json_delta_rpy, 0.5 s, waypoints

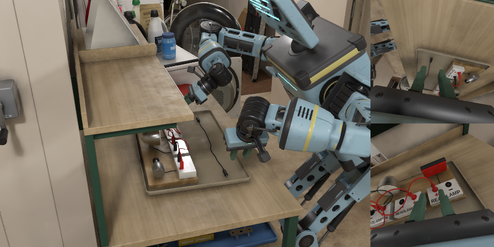R 553 -143 102, 81 -5 -58, -12 -99 -8, 28. L 456 330 156, 0 -50 -86, 100 0 0, 28. Base. Camera 803 1339 814, -16 -87 -46, -98 20 -2

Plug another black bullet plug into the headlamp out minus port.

{"right": {"position": {"x": -35.1, "y": 77.3, "z": 16.6}, "rotation": {"roll": 16.4, "pitch": 21.4, "yaw": -16.8}}, "left": {"position": {"x": 0.6, "y": 0.1, "z": -0.4}}, "base": {"forward": -0.2, "left": -0.1, "turn_left": 0.0}}
